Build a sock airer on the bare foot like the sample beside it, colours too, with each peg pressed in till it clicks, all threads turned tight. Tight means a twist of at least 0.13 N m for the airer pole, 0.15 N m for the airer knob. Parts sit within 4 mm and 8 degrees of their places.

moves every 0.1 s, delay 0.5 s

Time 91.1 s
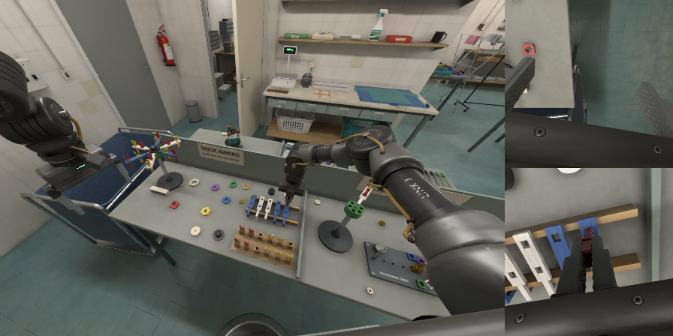C543 R545672373500600500595500469008e576565335 L402591322500600500448500414110e364508275

R500507500
R500507500
R500507500
R500507500
R500509500
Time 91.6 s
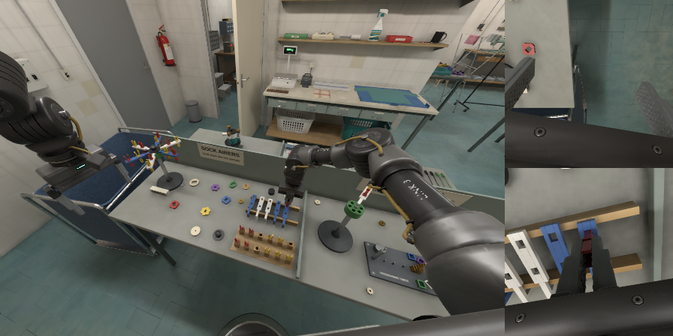C543 R544674372500600500595500469008e576566335 L402591322500600500448500414110e364508275

R500510500
R500510500
R500510500
R500510500
hold
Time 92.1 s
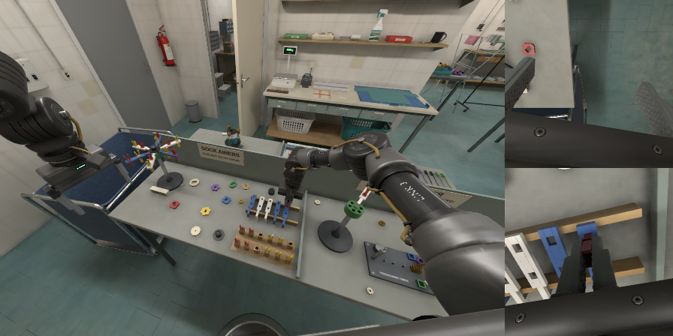C543 R544676373500600500595500469008e575569335 L402591322500600500448500414110e364508276

R500505500
hold
hold
R500502500
R500501500500500500516
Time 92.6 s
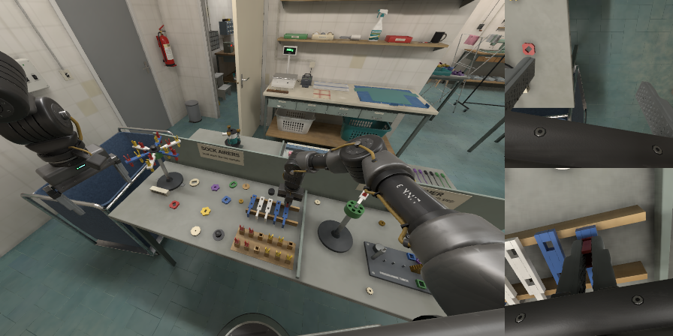C543 R544680373500600500595500469008e574571334 L402591322500600500448500414110e364508276

R500500500
hold
hold
R500496500
R500480500
R500463497500497500500
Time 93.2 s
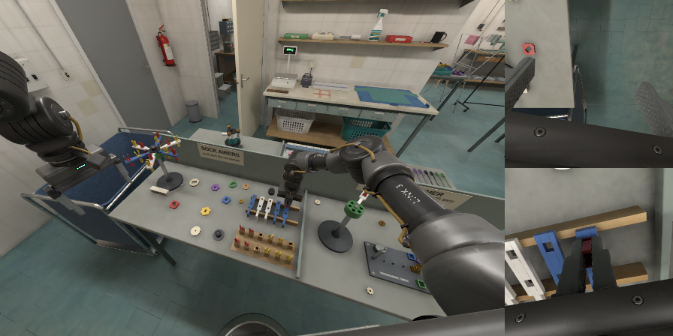C543 R544680372500600500595500469014e574571334 L402591322500600500448500414110e364508275

R498465478500484500500
R495477456500468500500
R493491441499458500500e524489496
R492498437499455500500e522503495
R492502437499454500500
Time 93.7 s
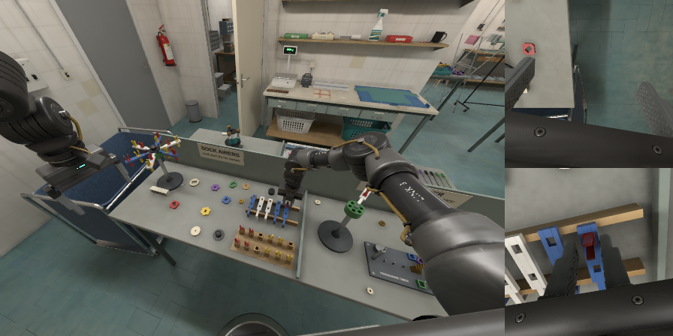C543 R544672372500600500596500471024e577565334 L402591322500600500448500414110e364508275

R492502438500454500500
R492502437500454500500
R492502436499454500500e492508501
R492501443499459500500e490513501
R494502454499466500500e488514501
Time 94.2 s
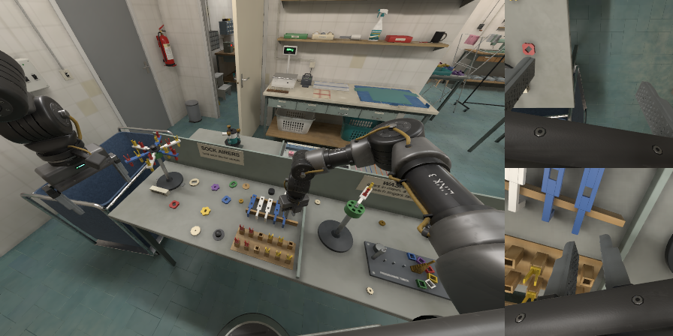C543 R541666348500600500595500531024e586559334 L402590322500600500448500414110e364508276

R497506470499478500500
R499508485500489500500
R500506495500497500500
R500503499
hold
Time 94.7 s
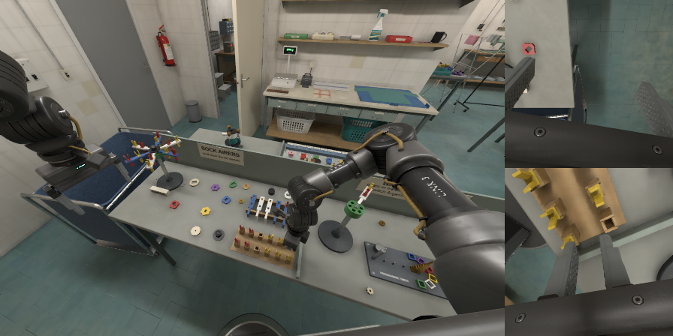C543 R536667315500600500540500592024e584563334 L402591322500600500448500414110e364508276

hold
hold
R500510500
R500519500
R501519500
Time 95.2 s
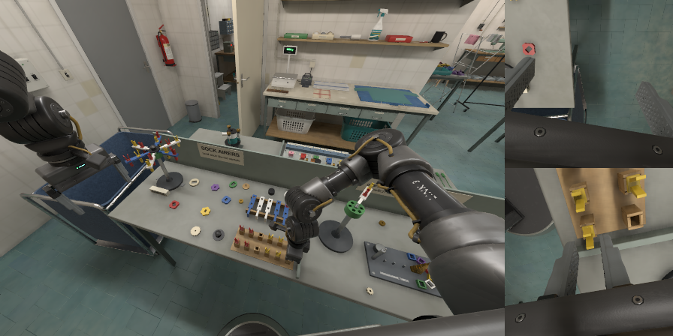C543 R536669311500600500531500595024e582566334 L402591322500600500448500414110e364508275

R501514500
R500510500
R500507499500500500476
hold
R500501500
hold
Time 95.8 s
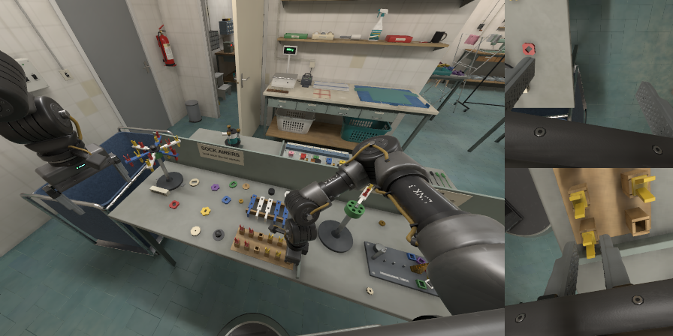C543 R536676311500600500531500595024e582572333 L402591322500600500448500414110e364508275

hold
R500500500
R500499500
R500492500
R500484500
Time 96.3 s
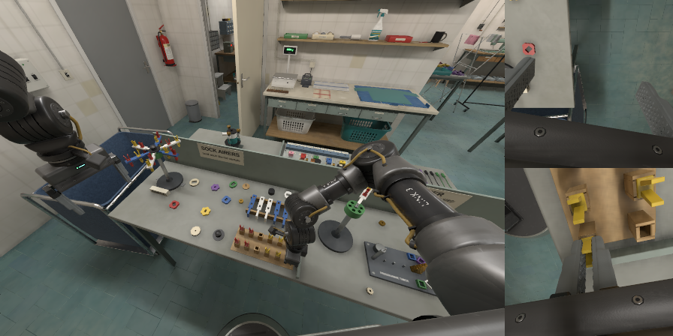C543 R536678311500600500531500595008e582574332 L402591322500600500448500414110e364508275

R500474500
R500467502500503500500
R501465517500515500500
R503470534499530500500e513467500
R504481548499542500500
R505493554500547500500
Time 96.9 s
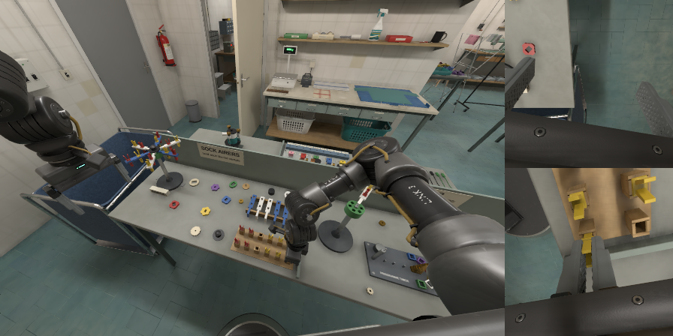C543 R536672311500600500531500595008e582569333 L402591322500600500448500414110e364508275

R506500557500550500500
R505501556501550500500
R504500555501550499500
R504501554501548499500
R503506547501541500500
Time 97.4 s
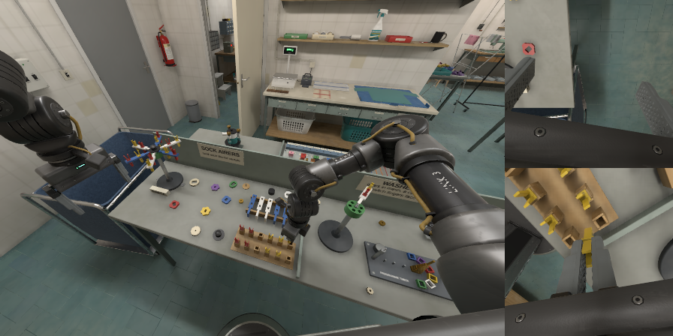C543 R538660329500600499576501565008e588556333 L402591322500600500448500414110e364508275

R503513535501531500500e488512502
R502518519500518500500
R501518507
R501513500
R500506499
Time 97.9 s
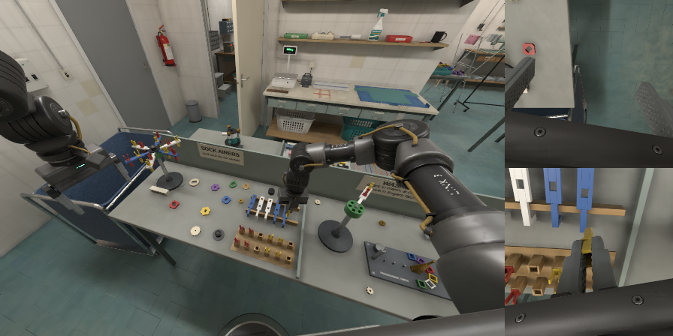C543 R540661357500600499599500484008e587560333 L402591322500600500448500414110e364508275

hold
hold
hold
R500501500
R500502500
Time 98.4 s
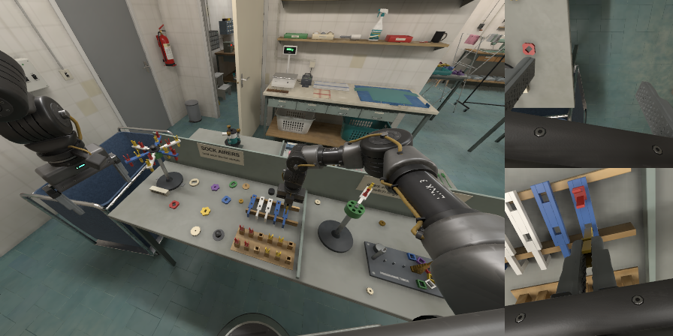C543 R541668362500600499595500469008e584565333 L402591322500600500448500414110e364508275

R500504500500499500500
R500505500
R500506500
R500506500
R500506500
R500506499
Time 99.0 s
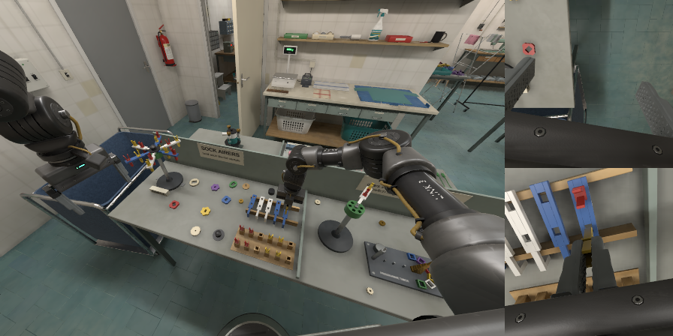C543 R541669362500600499595500469008e583566333 L402591322500600500448500414110e364508275

R500506499
R501505500
R501505500
R500506500
R500507500
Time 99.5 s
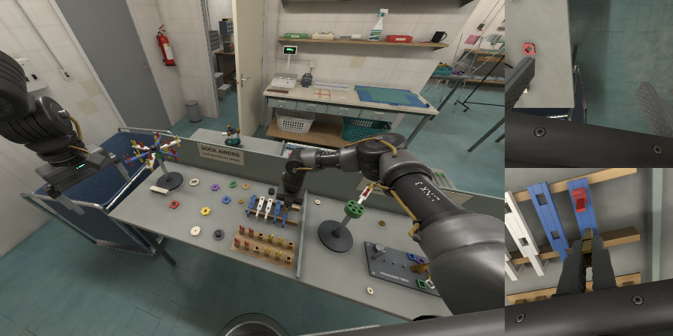C543 R541672362500600499595500470008e582569333 L402591322500600500448500414110e364508275

R500508500
R500507500
R500508500
R500510500
R501511500
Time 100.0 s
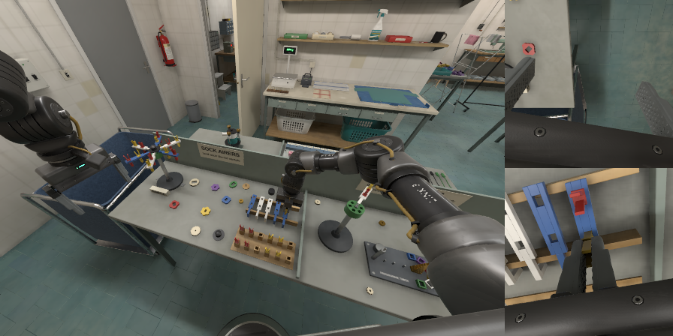C543 R541675362500600500595500470008e582570333 L402591322500600500448500414110e364508276

R500510500500500500500
R500509500
R500509500
hold
hold
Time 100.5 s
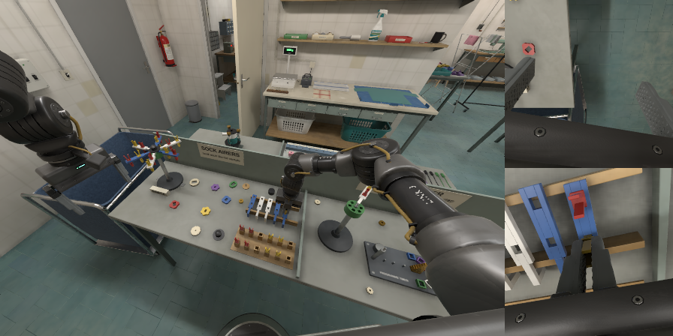C543 R541677362500600500595500470008e581572333 L402591322500600500448500414110e364508276

R500503500
R500496500
R500485500
R500470500
R502458500500501500500
R508448498500505500500e519464500
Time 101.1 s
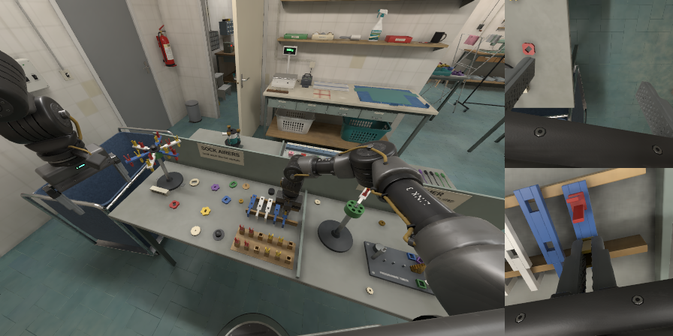C543 R541679362500600500595500470008e580574333 L402591322500600500448500414110e364508276

R516442496500511500500e526459497
R528444494500519500500
R538448493499525500500
R544450492499528500500e543464482
R544450492499529500500e537459480
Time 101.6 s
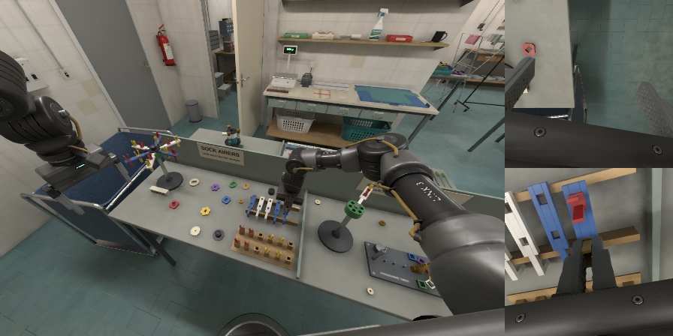C543 R541669362500600500595500469008e584567333 L402591322500600500448500414110e364508275

R543450491499530500500e536457476
R543450491499530500500e531457474
R543450491500530499500e531461471
R544451491500530499500e528464469
R548455491499530500500e528470467
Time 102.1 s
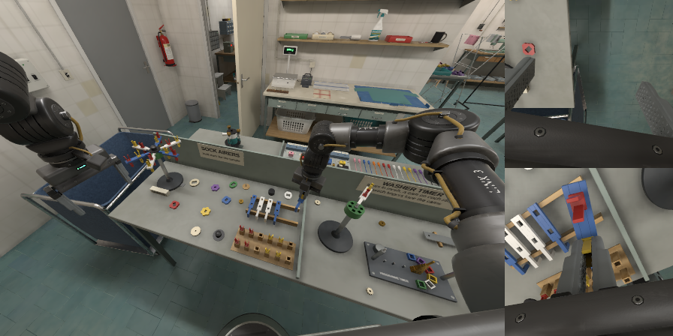C543 R556641359500600501579501439008e602548328 L402591322500600500448500414110e364508275

R553464490499530500500e528475465
R558481489500530500500e530488466
R560498489500529500500e531503469
R556508490500526500500e528513474
R546511492500521499500e521514480
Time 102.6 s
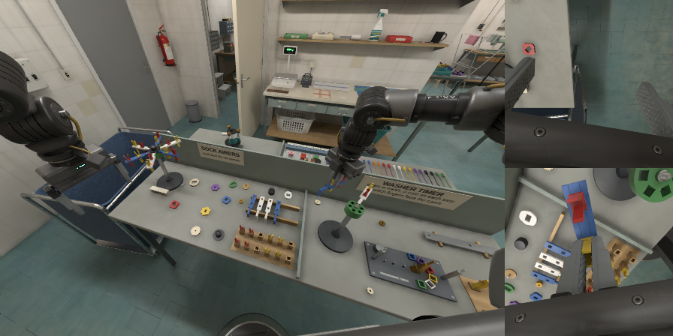C543 R580613354500600501532501405008e623524310 L402591322500600500448500414110e364508275

R532509494500515499500e513509487
R521505496500510500500e509507491
R510502498500505500500
R505501498
R502500499500501499500
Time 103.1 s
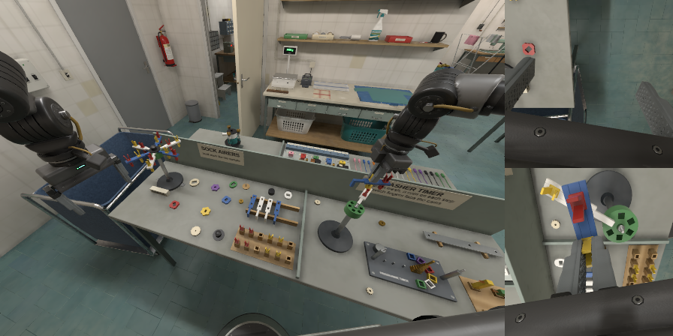C543 R609608348499600500483500401008e637525295 L402591322500600500448500414110e364508276

hold
hold
hold
hold
R495500485
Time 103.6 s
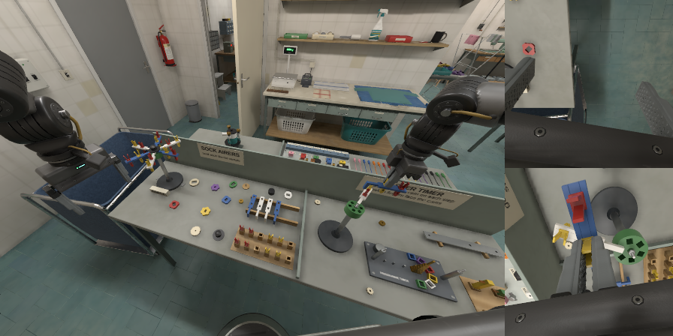C543 R617610346500600500470500405008e640527292 L402591322500600500448500414110e364508275

R490502470500499500500
R489511464
R491519468
R495523481
R498520494
R499514501
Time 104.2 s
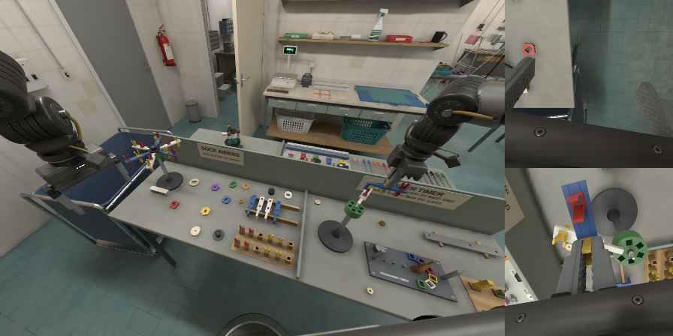C543 R616610344500600500470500405008e640527290 L402591322500600500448500414110e364508275

R499507501
hold
hold
hold
hold
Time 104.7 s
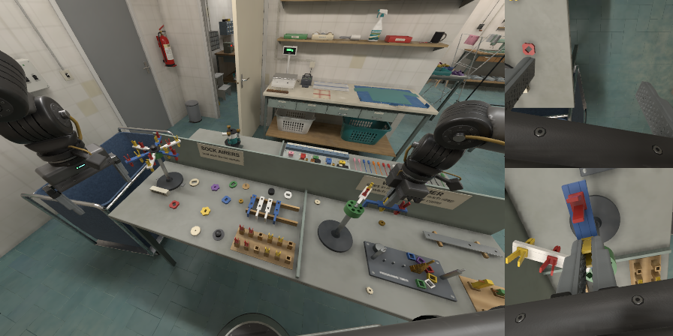C543 R612619332500600500470500404008e645534285 L402591322500600500448500414110e364508276

hold
hold
hold
hold
R501500500
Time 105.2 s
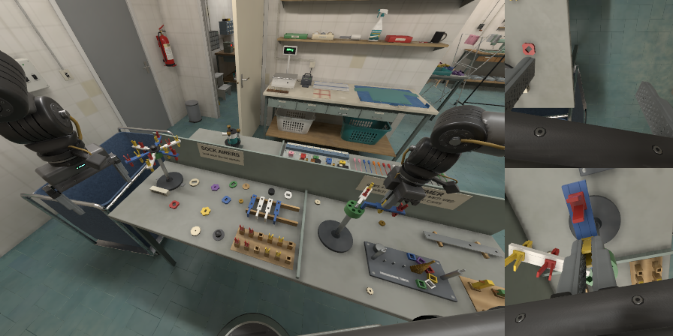C543 R612620332500600500470500404008e646535285 L402591322500600500448500414110e364508276

R501501500
R501504500
R500506500
R500506500
R500505500e499497501
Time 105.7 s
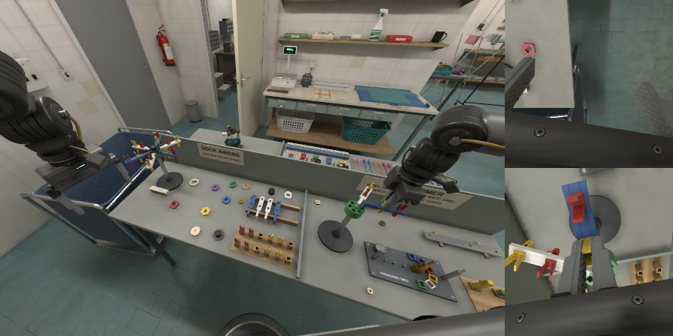C543 R612620332500600500470500404008e646534285 L402591322500600500448500414110e364508275

R500505500e499497501
R500506500e499501502
R500506499
R500506500
R500506500
